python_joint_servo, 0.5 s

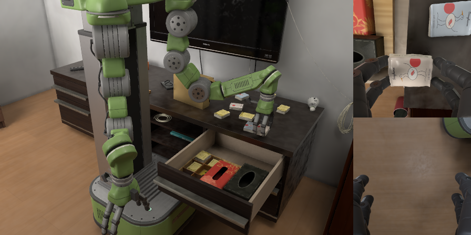R joints 42 -13 24 104 112 157 -20, 318 -415 545, 0 0 -100, 0 100 0, 126, tips 18 -74 147, 18 74 147, -18 74 147, -18 -74 147. L joints 20 -7 36 86 117 151 10, 441 334 560, 1 1 -100, -6 100 1, 64, tips 18 40 147, 18 -40 147, -18 -40 147, -18 40 147. Torso joints 430. Base. Camera 857 -879 1271, -53 71 -47, 80 60 0
right.servo_j([0.740, -0.222, 0.426, 1.822, 1.954, 2.743, -0.357])
right.gripper.move(0.126)
right.move_thumb(0.018, -0.074, 0.147)
right.move_index(0.018, 0.074, 0.147)
right.move_middle(-0.018, 0.074, 0.147)
right.move_ring(-0.018, -0.074, 0.147)
left.servo_j([0.357, -0.128, 0.621, 1.506, 2.040, 2.634, 0.177])
left.gripper.move(0.064)
left.move_thumb(0.018, 0.040, 0.147)
left.move_index(0.018, -0.040, 0.147)
left.move_middle(-0.018, -0.040, 0.147)
left.move_ring(-0.018, 0.040, 0.147)
torso.move(0.430)
base.move(0.000, 0.000, 0.000)

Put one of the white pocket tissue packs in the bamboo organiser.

right.servo_j([0.741, -0.221, 0.426, 1.822, 1.955, 2.743, -0.357])
left.servo_j([-0.005, -0.259, 0.521, 1.730, 2.056, 2.629, 0.521])
left.gripper.move(0.061)
left.move_thumb(0.018, 0.039, 0.147)
left.move_index(0.018, -0.039, 0.147)
left.move_middle(-0.018, -0.039, 0.147)
left.move_ring(-0.018, 0.039, 0.147)
